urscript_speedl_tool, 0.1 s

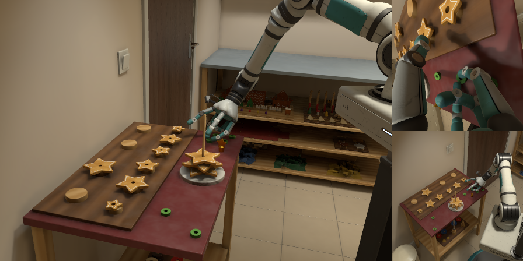R 74 542 1261, -52 75 -40, 84 53 -9, 70, tips 0 -93 146, 14 -5 147, -13 -17 93, -10 12 146, -86 -28 147. Base. Camera 566, 1 38 92, 100 -4 0

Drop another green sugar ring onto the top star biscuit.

speedl(in_tool([0.000, 0.000, 0.000, 0.00, 0.00, 0.00]), a=5)
rq_move(165)
set_thumb([0.000, 0.000, 0.000])
set_index([0.000, 0.000, 0.000])
set_middle([0.000, 0.000, 0.000])
set_ring([0.009, -0.002, -0.004])
set_little([0.000, 0.000, 0.000])
set_base([0.000, 0.000, 0.00])
